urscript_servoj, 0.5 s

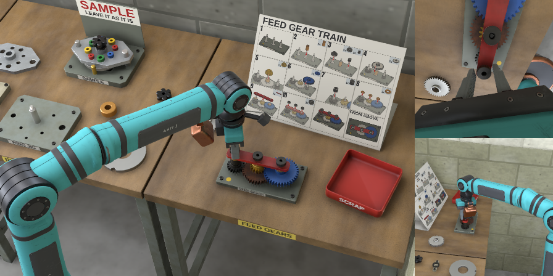R joints 35 1 99 0 80 -149, 558 -344 99, 0 0 -100, -91 -41 0, 35. Camera -524 -809 1565, 57 29 -77, 36 -93 -8
servoj([0.6059, 0.0154, 1.7267, 0.0006, 1.3976, -2.6016])
rq_move(174)

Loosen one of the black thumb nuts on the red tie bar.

servoj([0.6061, 0.0174, 1.7242, 0.0021, 1.4020, -1.3784])
